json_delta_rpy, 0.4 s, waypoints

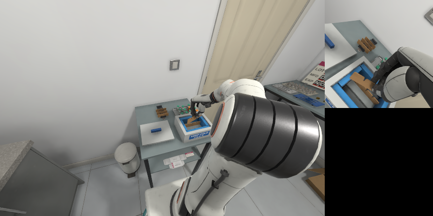R 489 -233 177, -1 -1 -100, 96 29 -1, 0, tips 21 56 176, 34 75 178, 9 76 178, -14 61 80, -31 59 72. Base. Camera 22 134 710, 73 -20 -65, -26 -97 0

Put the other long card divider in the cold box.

{"arm": {"position": {"x": -12.2, "y": -7.1, "z": -20.3}, "rotation": {"roll": 0.0, "pitch": 1.2, "yaw": 1.3}, "thumb": {"thumb_x": 1.4, "thumb_y": 12.9, "thumb_z": -3.9}, "index": {"index_x": -1.7, "index_y": -7.2, "index_z": -2.6}, "middle": {"middle_x": -0.9, "middle_y": -5.6, "middle_z": -2.3}, "ring": {"ring_x": -0.2, "ring_y": 0.4, "ring_z": -0.3}, "little": {"little_x": 0.5, "little_y": 0.0, "little_z": 0.1}}, "base": {"forward": -0.1, "left": 0.0, "turn_left": 0.0}}
